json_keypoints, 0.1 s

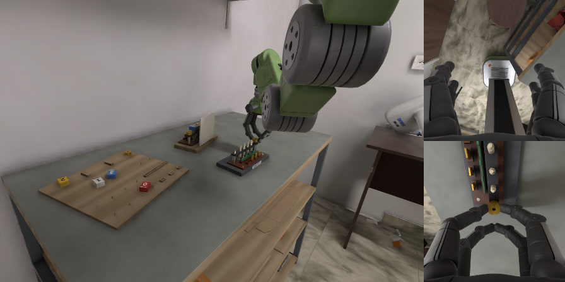R 130 -685 75, -3 -5 -100, 85 -53 0, 15, tips 18 -15 146, 18 15 145, -18 5 142, -18 -5 141. L 452 78 190, 0 0 -100, 0 -100 0, 126, tips 18 74 147, 18 -74 147, -18 -74 147, -18 74 147. Base. Camera 190 102 357, 13 -92 -37, -99 -16 6
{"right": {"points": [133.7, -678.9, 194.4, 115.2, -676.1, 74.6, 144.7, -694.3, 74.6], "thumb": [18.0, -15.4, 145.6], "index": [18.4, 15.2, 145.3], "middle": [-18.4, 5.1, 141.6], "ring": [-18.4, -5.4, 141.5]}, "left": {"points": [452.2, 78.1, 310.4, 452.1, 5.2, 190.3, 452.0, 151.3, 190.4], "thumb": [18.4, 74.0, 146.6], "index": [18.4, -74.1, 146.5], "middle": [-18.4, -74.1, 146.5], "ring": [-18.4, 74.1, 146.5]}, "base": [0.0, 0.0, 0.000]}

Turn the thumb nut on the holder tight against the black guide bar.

{"right": {"points": [130.4, -675.0, 195.4, 119.0, -669.6, 75.6, 128.7, -687.3, 75.6], "thumb": [18.2, 5.5, 135.8], "index": [18.4, -14.9, 130.3], "middle": [-18.4, -13.8, 131.7], "ring": [-18.4, 13.6, 131.5]}, "left": {"points": [452.0, 78.5, 310.3, 452.0, 5.4, 190.4, 451.9, 151.5, 190.3]}, "base": [0.1, 0.0, 0.000]}
